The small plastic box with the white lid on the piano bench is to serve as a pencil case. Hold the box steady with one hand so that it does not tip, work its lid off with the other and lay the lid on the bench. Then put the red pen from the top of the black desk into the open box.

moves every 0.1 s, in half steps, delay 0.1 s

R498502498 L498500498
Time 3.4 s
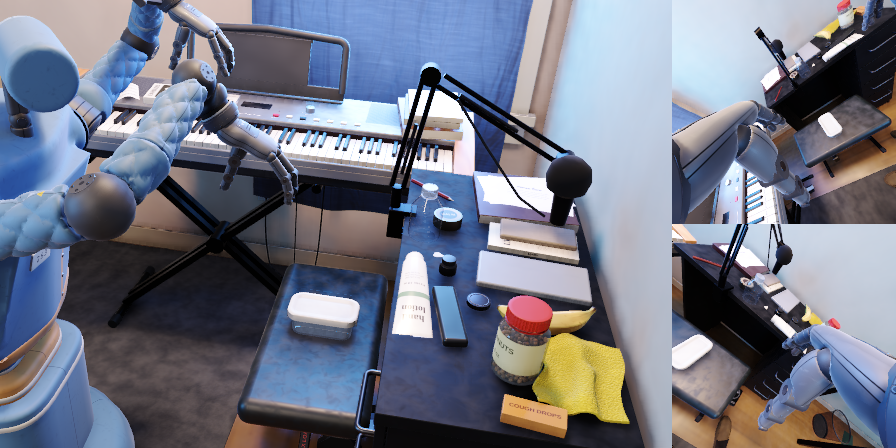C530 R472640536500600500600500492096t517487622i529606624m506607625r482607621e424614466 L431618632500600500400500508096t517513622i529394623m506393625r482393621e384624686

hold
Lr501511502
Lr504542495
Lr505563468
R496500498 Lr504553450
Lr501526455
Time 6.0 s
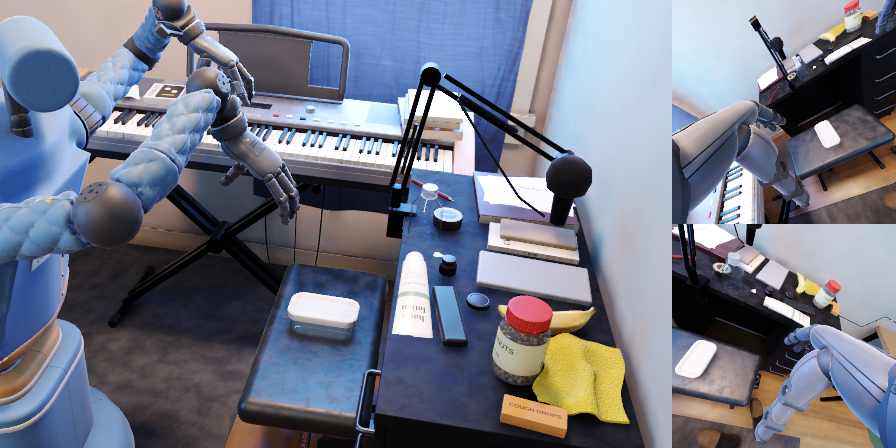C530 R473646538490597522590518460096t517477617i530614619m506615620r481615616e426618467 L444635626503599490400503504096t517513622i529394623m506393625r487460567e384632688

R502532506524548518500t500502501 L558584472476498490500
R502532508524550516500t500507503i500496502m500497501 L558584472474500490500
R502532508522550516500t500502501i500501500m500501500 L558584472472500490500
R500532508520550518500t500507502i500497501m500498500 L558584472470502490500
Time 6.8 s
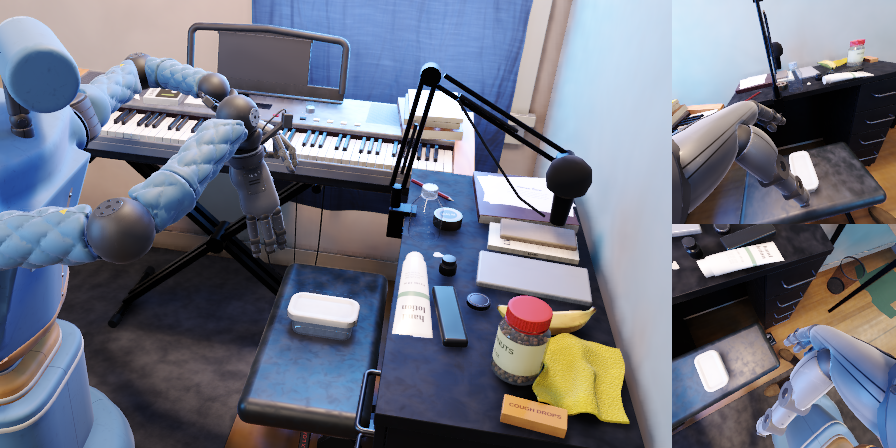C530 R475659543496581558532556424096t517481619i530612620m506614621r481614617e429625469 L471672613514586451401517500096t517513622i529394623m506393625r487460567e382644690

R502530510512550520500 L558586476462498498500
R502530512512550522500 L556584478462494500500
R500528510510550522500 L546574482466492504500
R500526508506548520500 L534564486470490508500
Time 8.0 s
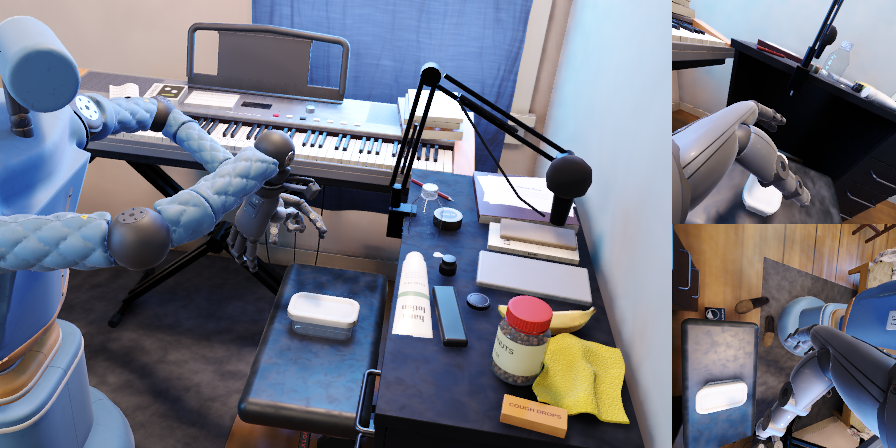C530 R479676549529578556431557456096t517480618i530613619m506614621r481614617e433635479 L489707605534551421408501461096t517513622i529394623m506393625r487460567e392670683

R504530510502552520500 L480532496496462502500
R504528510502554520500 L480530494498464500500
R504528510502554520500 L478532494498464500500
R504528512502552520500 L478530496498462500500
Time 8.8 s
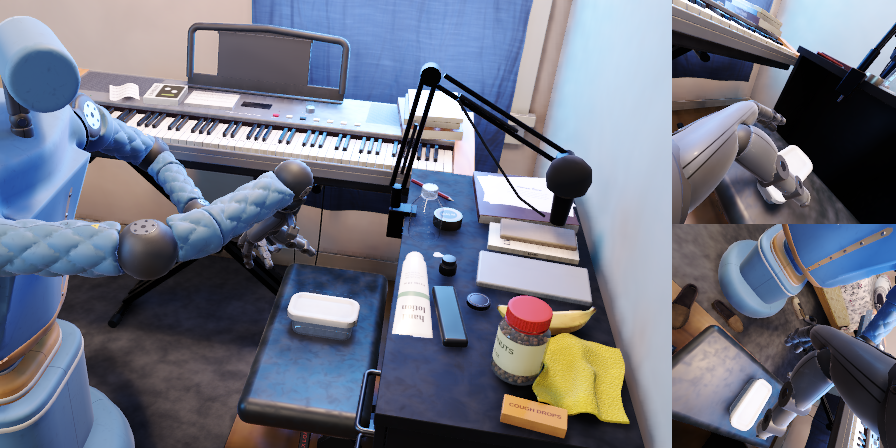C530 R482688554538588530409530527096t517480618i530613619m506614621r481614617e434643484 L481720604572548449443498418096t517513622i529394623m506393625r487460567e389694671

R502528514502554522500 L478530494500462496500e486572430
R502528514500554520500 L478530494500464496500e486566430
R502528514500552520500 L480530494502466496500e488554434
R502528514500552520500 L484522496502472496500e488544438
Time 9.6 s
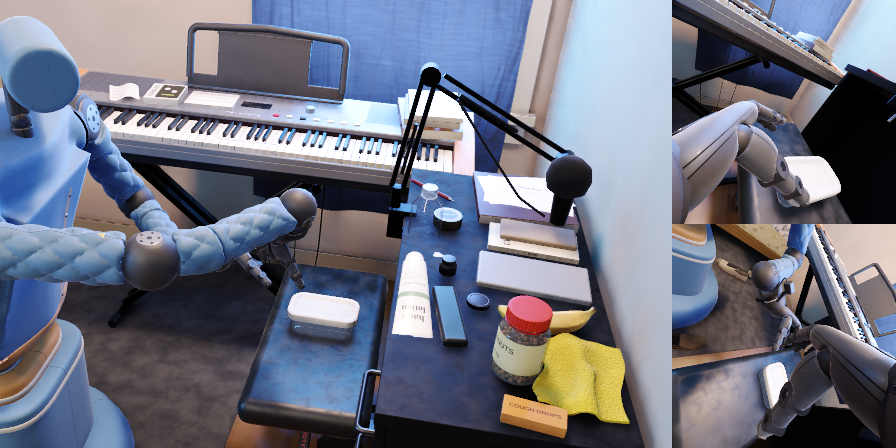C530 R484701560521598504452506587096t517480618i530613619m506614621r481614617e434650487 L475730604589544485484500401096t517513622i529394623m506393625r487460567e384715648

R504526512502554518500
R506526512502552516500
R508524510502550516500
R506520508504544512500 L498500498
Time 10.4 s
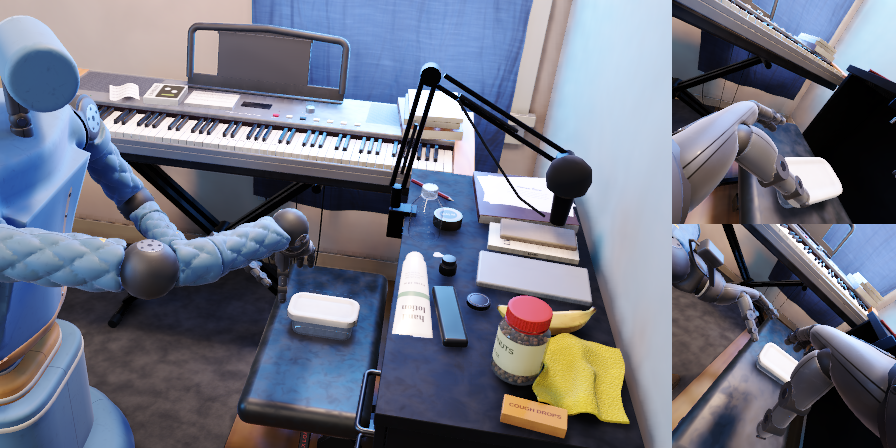C530 R487710564500600500515500599096t517480618i530613619m506614621r481614617e433653485 L475730604589544486484500401096t517513622i529394623m506393625r487460567e383716647

hold
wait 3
R496500498
L498502498
hold
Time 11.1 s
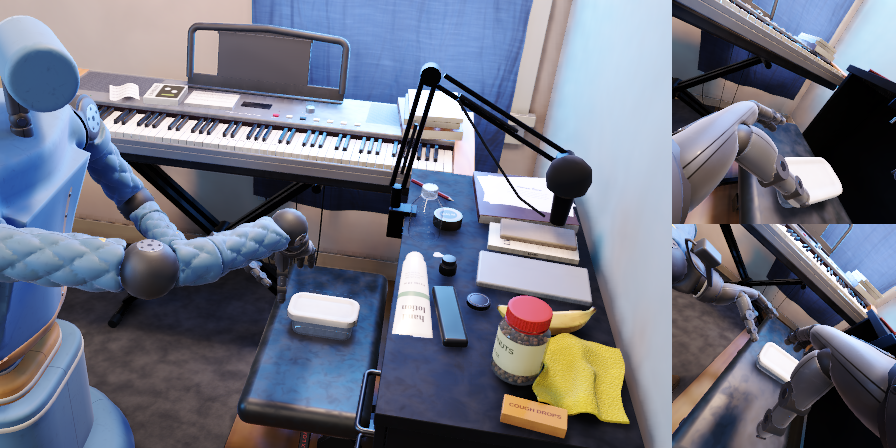C530 R486710564500600500516500599096t517480618i530613619m506614621r481614617e433653485 L475730604589544486484500401096t517513622i529394623m506393625r487460567e383716647

hold
hold
R496506498 L498504500e496508494
R496520498e506524498 L498518500e486528486
R498536498e514542494 L498536498e492542488
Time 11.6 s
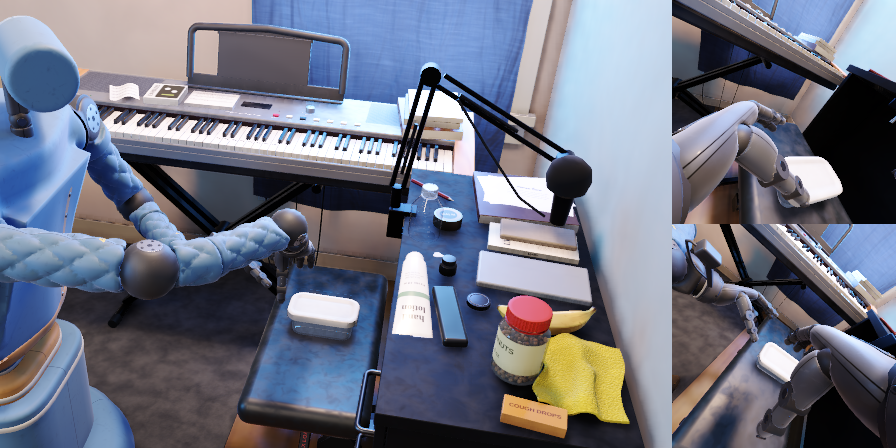C530 R486710564500600500516500599096t517480618i530613619m506614621r481614617e433653485 L474731604589544486484500401096t517513622i529394623m506393625r487460567e383716647

R500550498500500502500e518550492 L500548498500500502500e502546496
R500556498e518550490 L500554500e504546498
R498548500e518546488 L498548500e504544500
R498540500e518542488 L498542500e508542502
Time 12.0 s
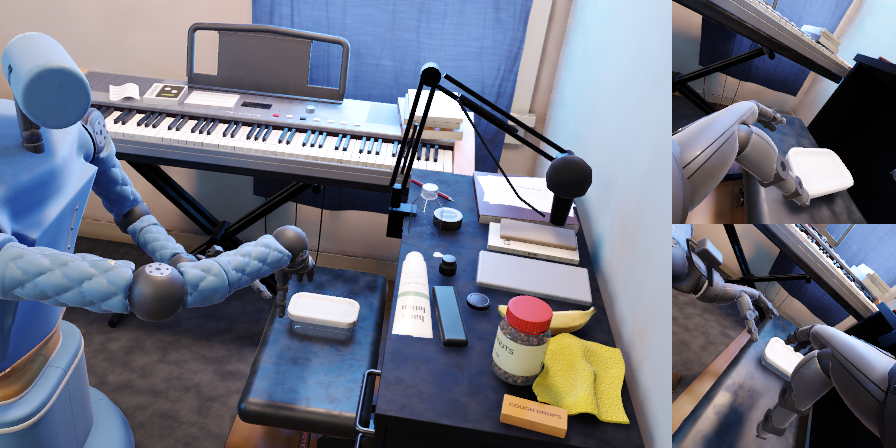C530 R486720564499600500516500599096t517480618i530613619m506614621r481614617e437663482 L474741604588545486484499401096t517513622i529394623m506393625r487460567e381726645

R498538500e518540488 L500538500e510542502
R498540498e518542486 L500538498e508542502
R498536498e518542486 L498536500502500498500e508542502
R496528500e520538486 L498530500e510540504
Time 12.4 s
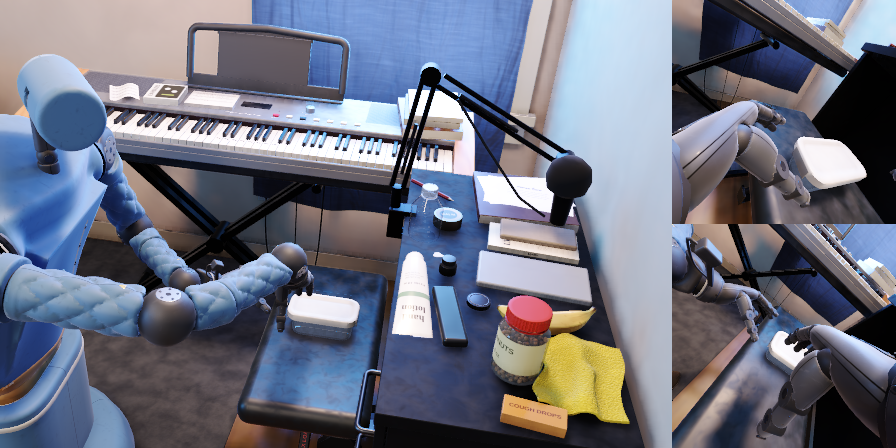C530 R486730564499600500516500599096t517480618i530613619m506614621r481614617e441672479 L475750604588545486484499401096t517513622i529394623m506393625r487460567e382735646

R496514500500500498500e516530486 L498516500500500498500e512534504
R496500498
hold
L498498498
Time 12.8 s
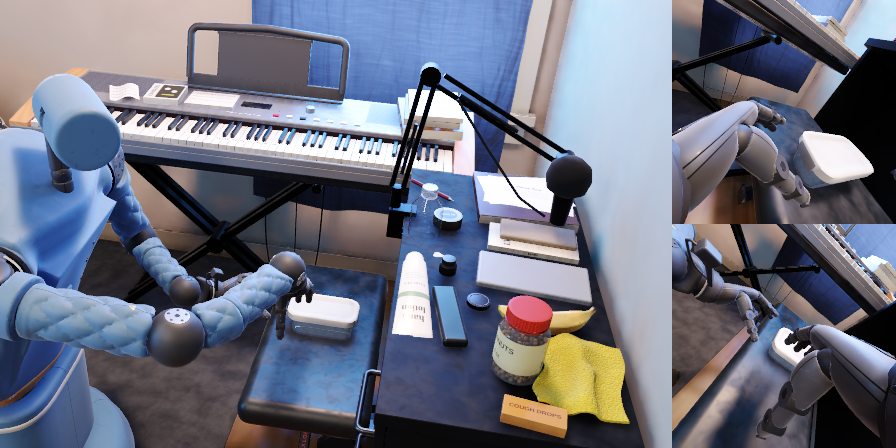C530 R486733564500600500516500599096t517480618i530613619m506614621r481614617e444678475 L474754604589544486484500401096t517513622i529394623m506393625r487460567e383742647

hold
hold
L512516498
L526530494
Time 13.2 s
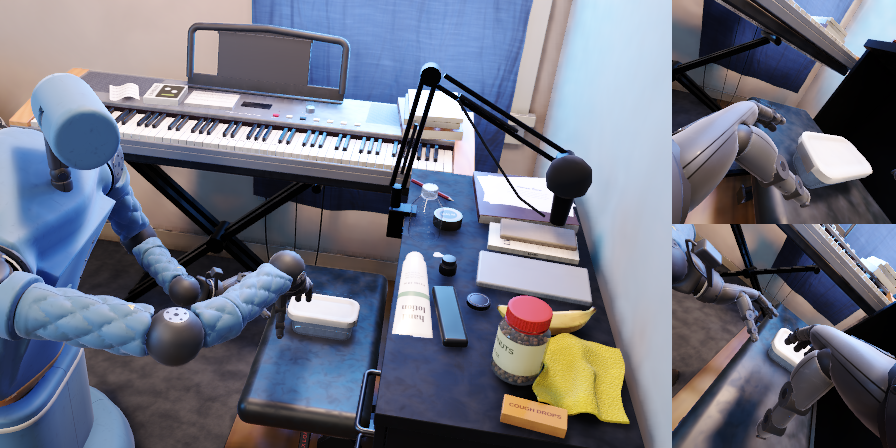C530 R486733564500600500516500599096t517480618i530613619m506614621r481614617e444678476 L474753604589544486484500401096t517513622i529394623m506393625r487460567e383742647

L544540490
L556542490
L558530490e542502472
L552514490e544498476
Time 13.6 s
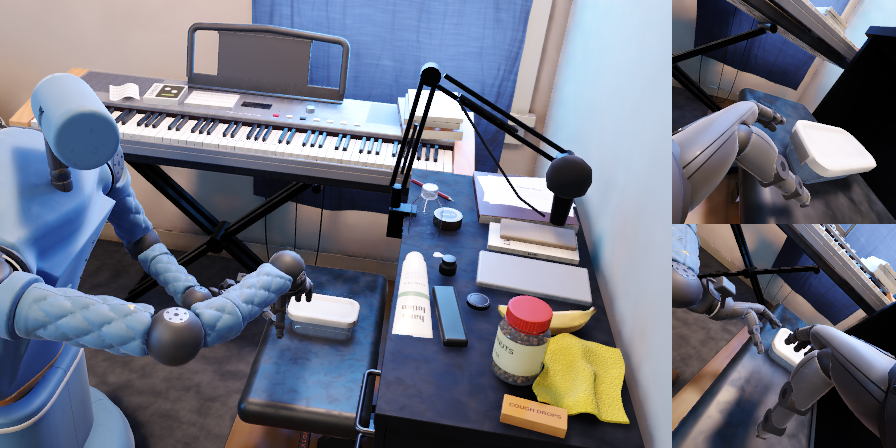C530 R486733564500600500516500599096t517480618i530613619m506614621r481614617e444678476 L484761602589544486484500401096t517513622i529394623m506393625r487460567e388743642

L542504492e536498480
L532502494500500500500e528500484
L518500496
hold
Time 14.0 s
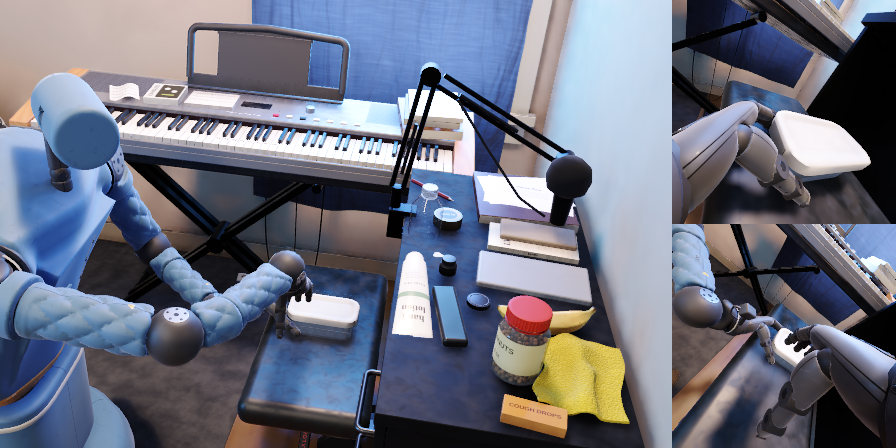C530 R486733564500600500516500599096t517480618i530613619m506614621r481614617e444678476 L494763600589544486484500401096t517513622i529394623m506393625r487460567e395743638

hold
Lt500497501i500502501m500503500
Lt500495501i500504501m500505500
Lm500505500
Lt500497501i499505501m500505500
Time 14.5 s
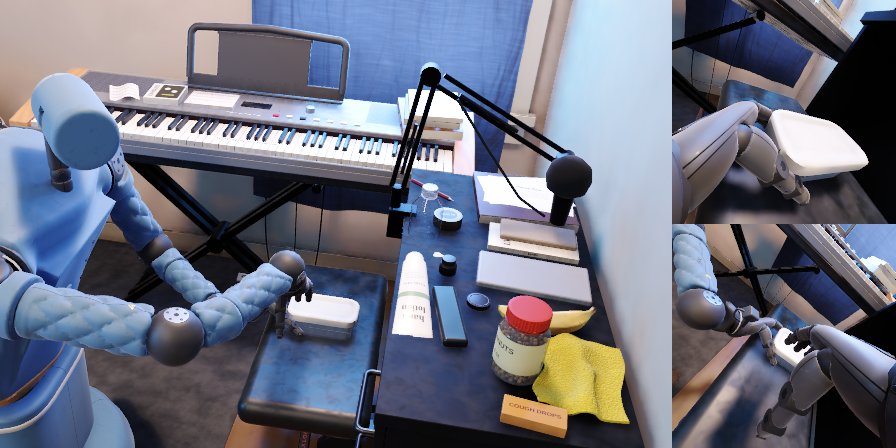C530 R486733564500600500516500599096t517480618i530613619m506614621r481614617e444678476 L494763600589544486484500401096t517511623i529396624m506396625r487460567e395743638

L500500500t500494500i499506500m500505500
Lt500493500m500505500
Lt500494500i500504500m500505500
Lt500495500i500504500m500505500
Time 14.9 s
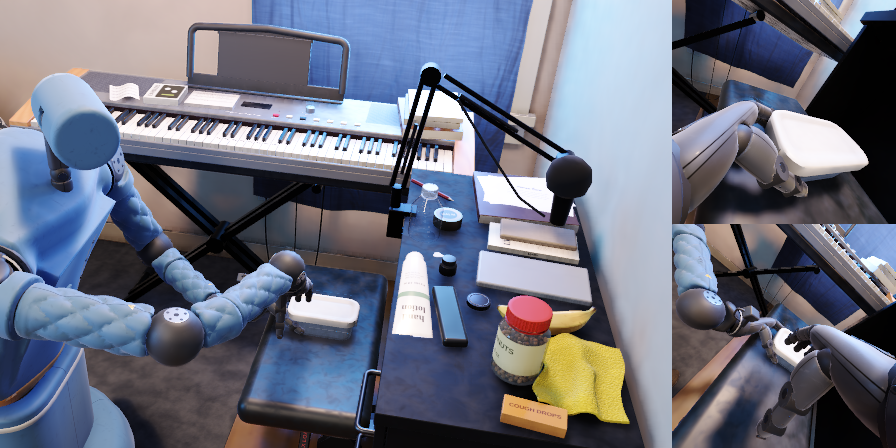C530 R486733564500600500516500599096t517480618i530613619m506614621r481614617e444678476 L494763600589544486484500401084t517503624i528404625m506402625r487460567e395743638

Lt500494500i500505500m500505500
Lt500494500m500505500
Lt499500500i500505500m500505500
Lt500501500i500501500m500505500
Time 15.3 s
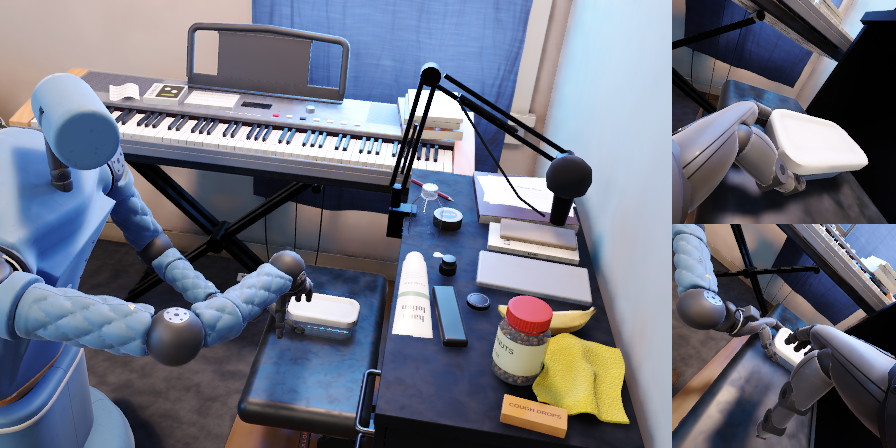C530 R486733564500600500516500599096t517480618i530613619m506614621r481614617e444678476 L494763600589544486484500401074t517498623i528407625m506408624r487460567e395743638

Lt500495500i500501500m500501500
Lt501488501i500502501m500501500r500500498
Lt501484501i500505501m500503500r500500497
Li500507501m500505500
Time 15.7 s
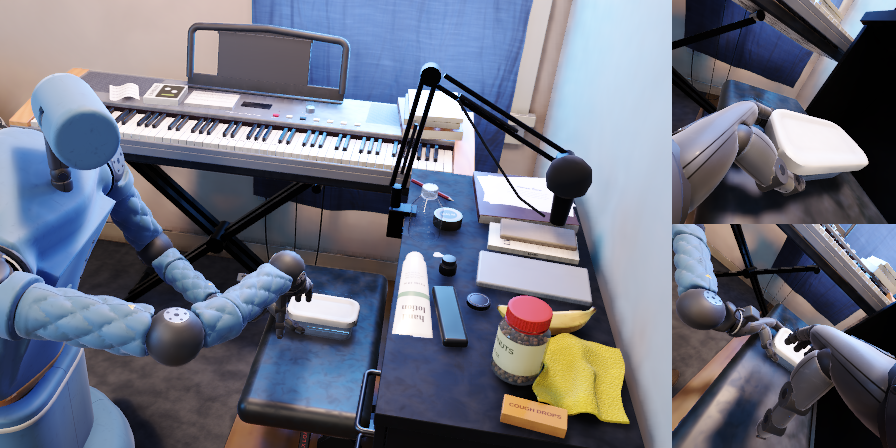C530 R486733564500600500516500599096t517480618i530613619m506614621r481614617e444678476 L494763600589544486484500401073t517498623i528408625m506409625r487460566e395743638

Lr500500497
Lm500506499r500500497
hold
Lm500506500r500500497
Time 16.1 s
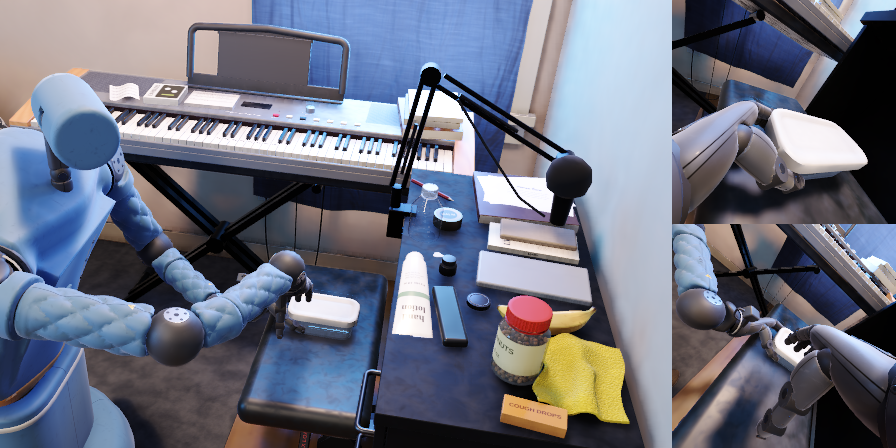C530 R486733564500600500516500599096t517480618i530613619m506614621r481614617e444678476 L494762600589544486484500401072t517497624i528408625m506409624r487460562e395743638

hold
R498502502 L496500498
R500506514 L490500496r500499497
R502510530 L480500490
R504516554 L468500480
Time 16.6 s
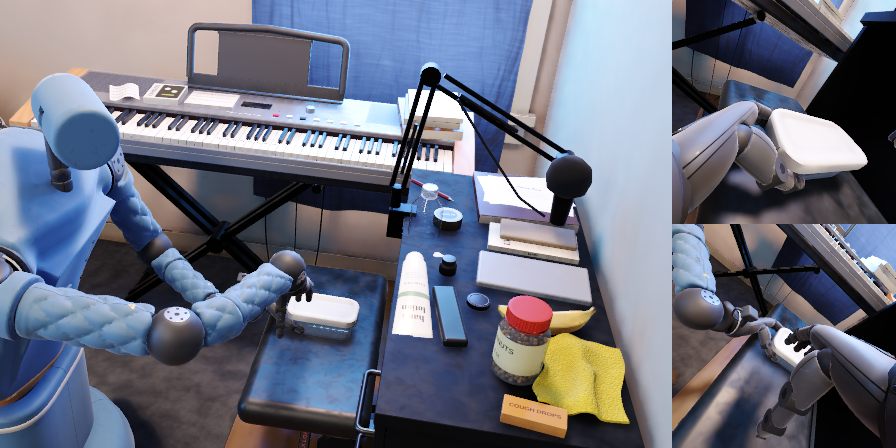C530 R486733565500600500516500599096t517480618i530613619m506614621r481614617e444678477 L494762600589544486484500401072t517497624i528408625m506409625r487459559e395743638

R507522572 L462500472
R505526580 L464500466r500499499
R505524574 L470500462
R504518556 L480502466e502506478
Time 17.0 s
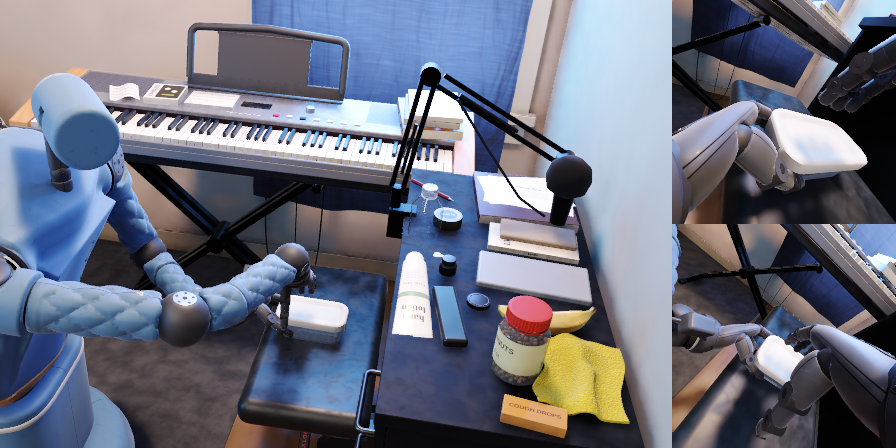C530 R488738580499600500516500599096t517480618i530613619m506614621r481614617e444681493 L487762594589544486484500401072t517497624i528408625m506409625r487458557e391745635

R502512536 L490502476e508502484
R500506516 L496502488
R498502504
hold
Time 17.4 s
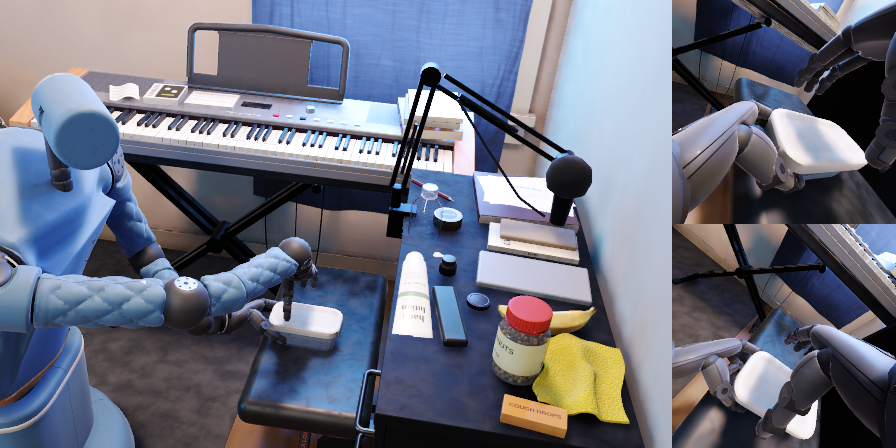C530 R488741589499600500516500599096t517480618i530613619m506614621r481614617e441683504 L484762589589544486485500401072t517497624i528408625m506409625r486458556e391746631

hold
R498512498 Lt501483499i499509500m500507499r500500501
R500524500 Lt501470497i499515500m500514498
R498534502 Lt503459493i498521499m500519497
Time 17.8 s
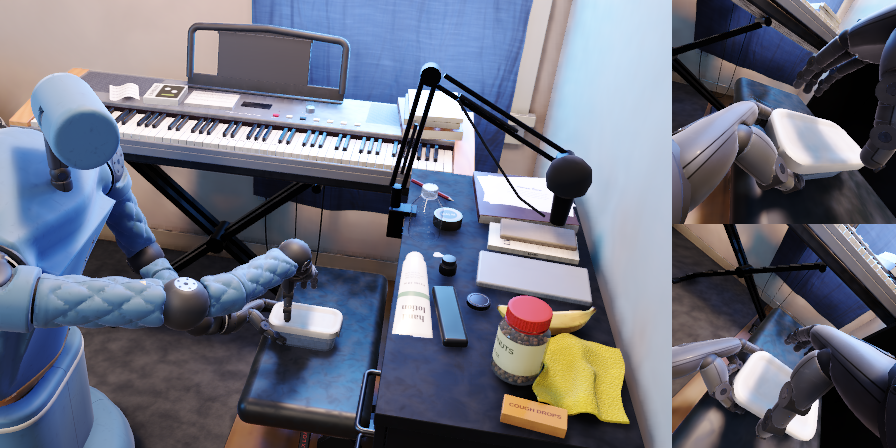C530 R489742589500600500516500599096t517480618i530613619m506614621r481614617e441684505 L484763589589544486484500401071t517496624i528408625m506409625r486458557e391746631

R498534500500502498500 L498500500t503458493m500519497
R498532498 Li498522499m500520497
R498526500t500505503i500497502m500497502r500497502 Lr500500499
R498522500t500507504i499495503m500494503r501494503 Lt503458492
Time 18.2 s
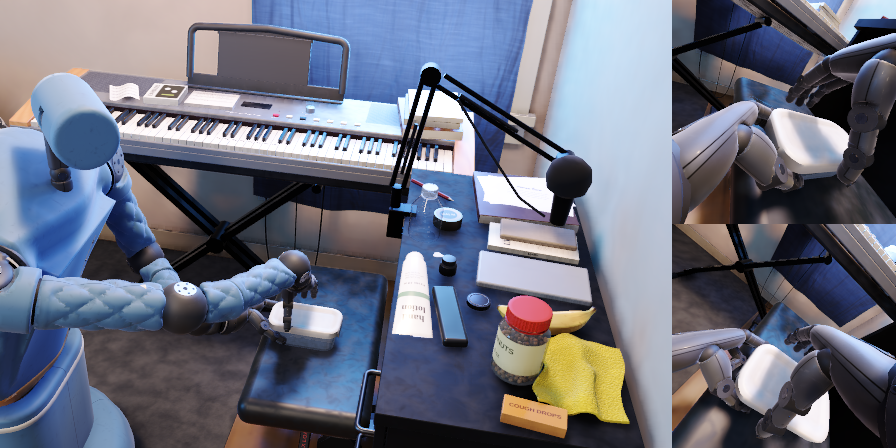C530 R489749589500600500517500599096t517480618i530613619m506614621r481614617e440688507 L484762589589544486484500401070t517495624i528409625m506410624r486458557e391746631

R496518498t500508503
R496512498t500508503i499494503m500494502r501494502
Rt500501500i499495502m500495501r500495501
Rt500499500i500495502m500495501
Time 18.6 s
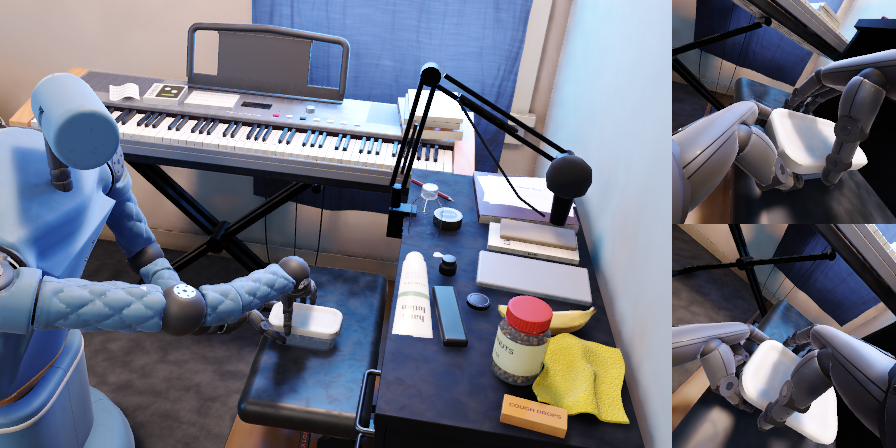C530 R489753589500600500517500599096t517487622i529607623m506607624r482607621e439690508 L484762589589544486484500401070t516495624i528409625m506410624r486458556e391746631

R498500498m500494500r501494500
Ri500498501m500495500r501494500
Ri500498501m500495500r501494500
Rm500495500r501494500
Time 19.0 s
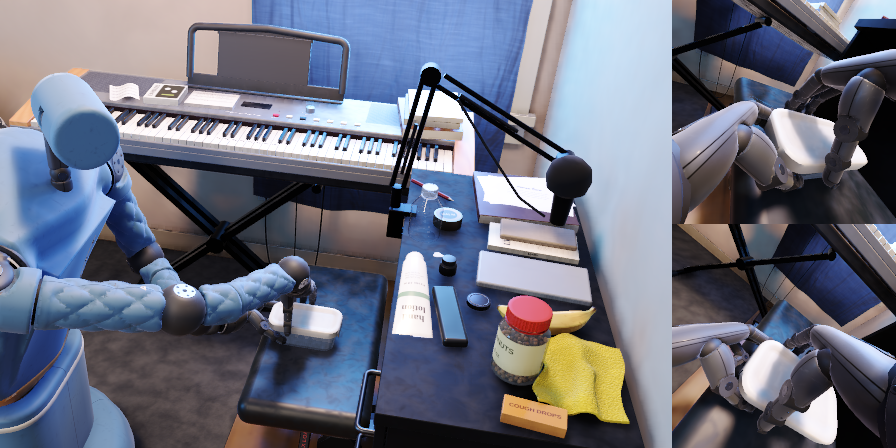C530 R489753590500600500517500599096t517485621i529604624m506600624r483600621e439690508 L484762589589544486484500401070t516495624i528409625m506410624r486458556e391746631

Ri500499500m500495500r500499500
Rt500510503i500496501m500498500r500498501
Rt500526506i499488503m500495501r500496501
Rt500541505i499480504m500490501r500494501
Rt501543504i499478504m500487500r500493501
Rt501543503i498477503m500485499 Lt505459492
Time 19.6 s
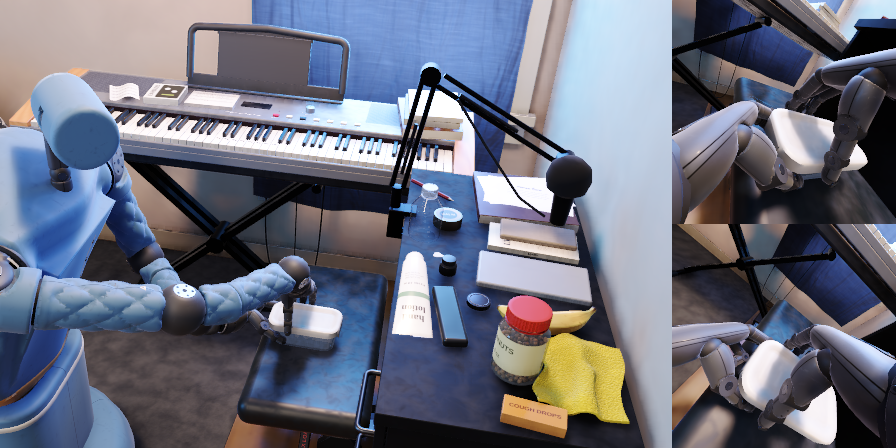C530 R489752589500600500516500599096t517488622i529601625m506599625r483599621e439690508 L484762589589544486484500401070t516495624i528409625m506410624r486458556e391746632

R498500498502500500500i498477503
R498496498502500502500i499478503 L500504500
R498492498i499479503m500486500
R498486500502500502500 L498506500
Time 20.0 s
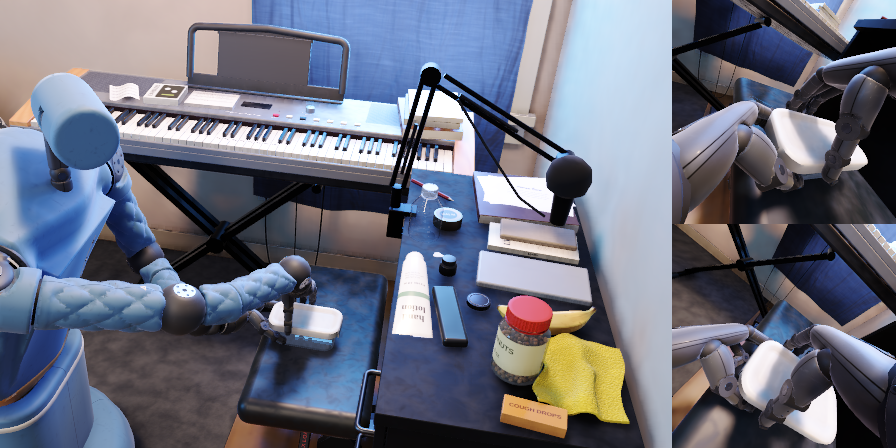C530 R489752589499600500517501599094t517489622i528600625m506599625r483599621e439690508 L484763589589544486484500401070t517495624i528409625m506410624r486458556e391746631

R498480500502500502500 L498508500
R500476500502500502500
R498480498502500502500
R496482498
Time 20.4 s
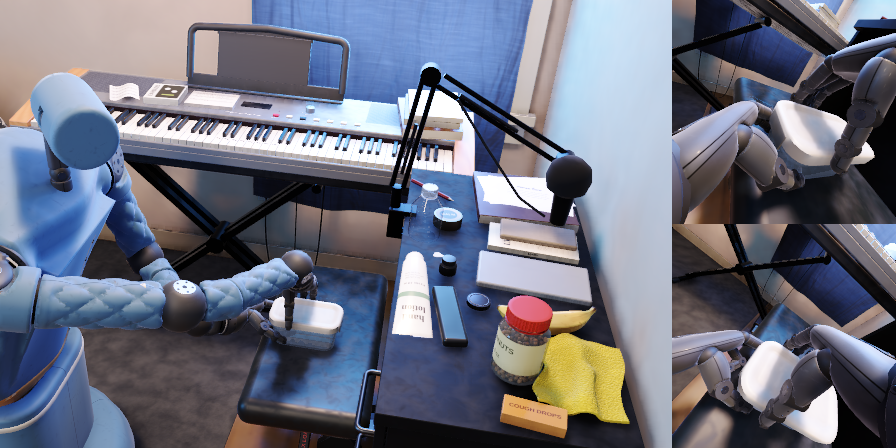C530 R489748589497600500517500599094t516489623i528600625m506599625r483599621e439688508 L484763589589544486484500401070t518495624i528408625m506410624r486458556e391746631

R498480498
R498480498
R498482498
R498484498
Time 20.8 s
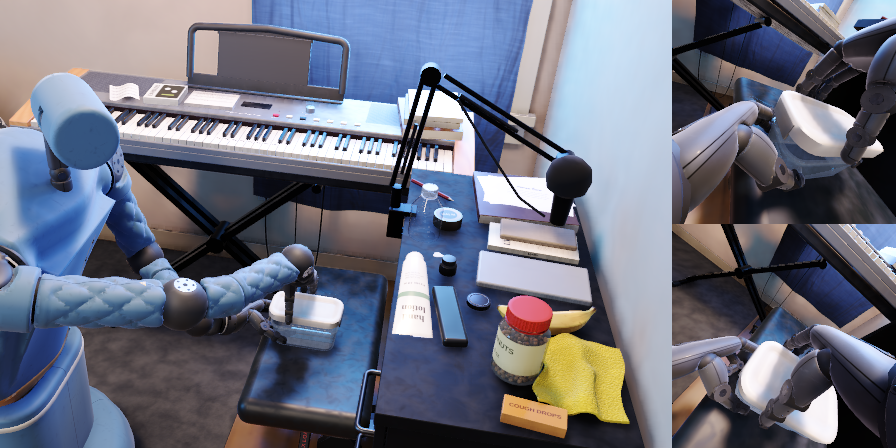C530 R489744589497600501517500599094t516489623i528600625m506599625r483599621e440686507 L484763589589544486484500401070t518495624i528409625m506410624r486458556e391746631

R496490500
Lt502459492
hold
R498500498t502541503i499479503
R498500496t502537504i499481503m500486500r500493501 Lt501462494i499520500m500518498
R496500482t502529504i499485503m500488500r500494501 L500504512t501469496i499516500m500515498
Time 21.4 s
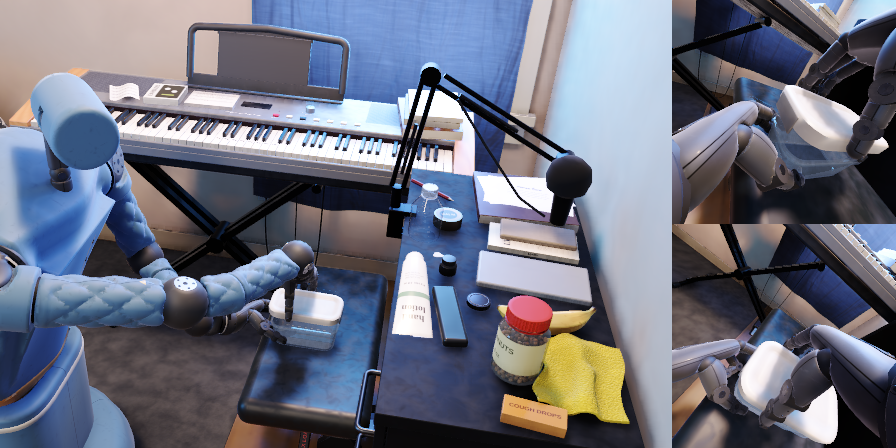C530 R489742589497600501517500599094t516489623i528600625m506599625r483599621e441685507 L484763589589544486484500401070t518495623i528409625m506410624r486458556e391746631

R492498464t502524504i500488502m500490500r500495501 L504502526t500474498i499514500m500512499
R490496440500500498500t502521504i500490502m500491500r500496501 L512498542t500477498i499512500m500511499
R487500422498500496500t501519504i500491502m500492500r500496501 L516496550t500479499i499511500m500510499
R487516412498500496500t500517504i500493502m500493500r500497500 L520498540t500481499m500509499e512486530
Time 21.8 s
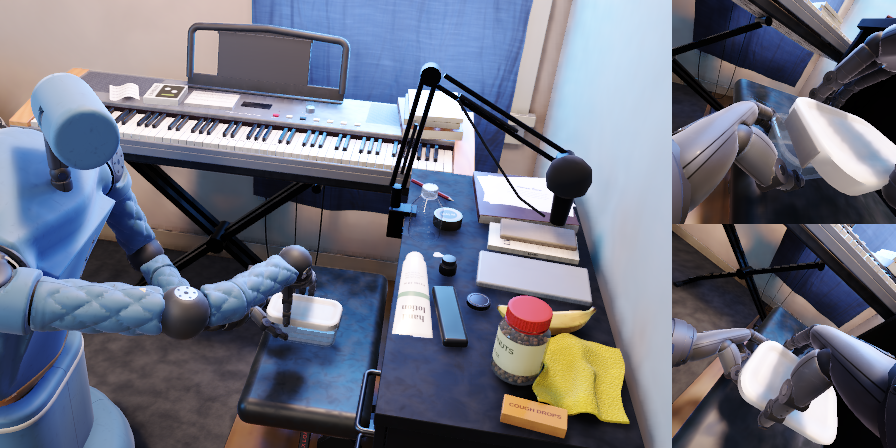C530 R488742582498600501517500599094t518488622i528600625m506599625r483598621e443684496 L485763594589544486484500401070t517496623i528409625m506410625r486458556e390745635

R485534420t500516504i500493502r500498500 L518500524t501482500i500509501m500508500
R490564446500500498500t500515504i500493502m500494500 L512500512
R494582478t500515504i500493502r500497500 Lt501487501i500506501m500505500
R496574494t500515504i500494502r500497500 Lt500496500i500502500m500502500
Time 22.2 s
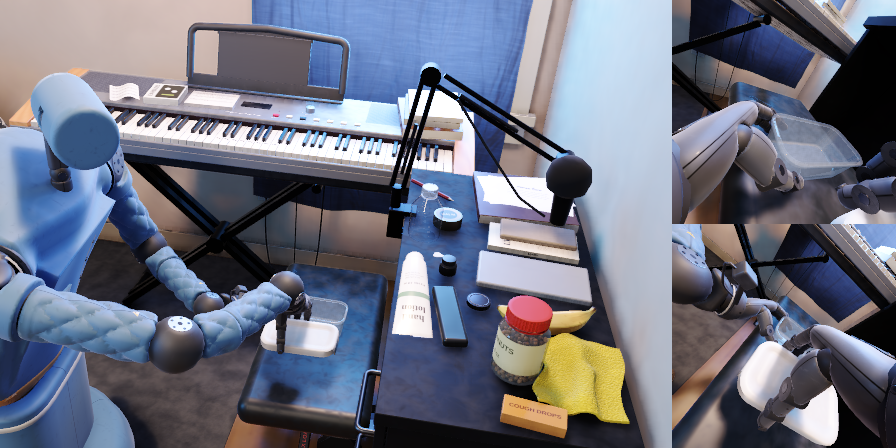C530 R486749566500600500517500599096t518487622i529601625m506598625r483598621e443687480 L489762601589544486484500401071t516497623i528409625m506410625r486458556e392743640

R498554498t499514504i500494502m500495500r500497500 Lt500501500i500500499m500500499
R500538500i500494501 Lt500501500i500499500m500499500
R498528500t500511503i500496501m500496500 Lt500501500i500498500m500498500
R498514500t500504501i500499500m500499500r500499500 Lt500502500i500498500m500497500
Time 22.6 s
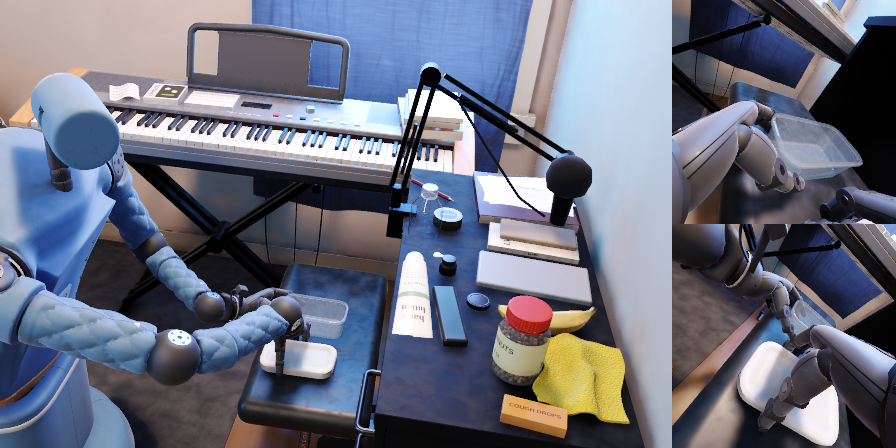C530 R486762566500600500517500599096t517487622i528600625m506598625r483598621e441695482 L489762601589544486484500401074t516499623i528408624m506409624r486458556e392743640

Rt500499500i500501500m500501500r500501500 Lt500506500i500495500m500495500r500501502
Rt500499499i500502499 Lt501510500i501491500m500490500r500501505
Rt501498499i500502499m500502500r500502500 Lt501513498i501489499m500487500r500501505
Rt501498499i500502499m500503500r500503500 Lt501509498r500501505
